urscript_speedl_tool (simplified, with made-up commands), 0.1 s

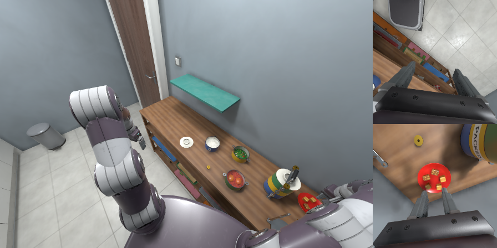R 706 730 162, 17 98 7, -43 1 90, 35. L -292 594 416, 0 100 0, -95 0 31, 94. Base. Camera 862, 0 71 70, 100 0 0

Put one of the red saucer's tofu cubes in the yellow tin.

right: speedl(in_tool([-0.121, 0.023, 0.178, -0.02, -0.02, 0.11]), a=5)
right: rq_move(160)
left: speedl(in_tool([-0.001, -0.004, -0.001, 0.00, 0.00, 0.00]), a=5)
left: rq_move(0)
set_base([0.000, 0.000, 0.00])
